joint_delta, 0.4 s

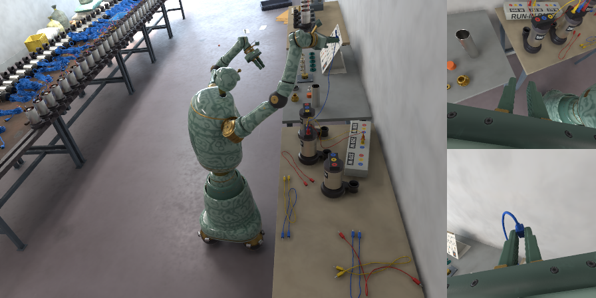R joints 138 23 -49 47 86 -96 41, 656 -267 725, 95 13 -28, 13 -99 0, 12. L joints 85 79 -32 107 155 -109 15, 450 339 387, 37 -59 -72, -84 -54 1, 19. Torso joints 245. Base. Camera -147 -1770 1428, 8 79 -61, 96 -23 -17

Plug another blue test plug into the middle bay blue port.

R502496499495486515495488 B500500500
